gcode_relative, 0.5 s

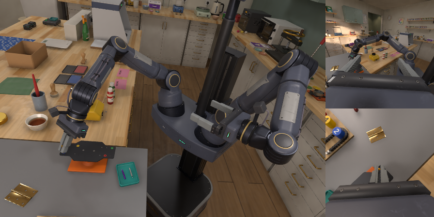R 685 -121 89, 49 8 -87, 16 -99 0, 5. L 358 216 341, 7 -100 -7, -100 -6 -3, 110. Camera 848 453 702, -62 -52 -59, -71 69 14

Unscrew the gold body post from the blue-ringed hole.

T1 G91 G1 X1.4 Y-1.1 Z0.1 A-0.1 B-0.1 C50.3 S0.0
T2 G91 G1 X0.1 Y-0.3 Z0.0
